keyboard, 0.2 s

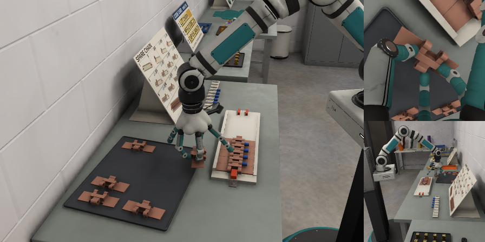R 33 640 920, 6 100 -1, -37 1 -93, 40, tips 0 -28 147, 102 -33 138, 17 24 147, -16 22 146, -101 -33 138. Base. Camera 703, -1 50 87, 100 2 0

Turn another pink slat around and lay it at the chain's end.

> d33 w35 e20 l1 x15
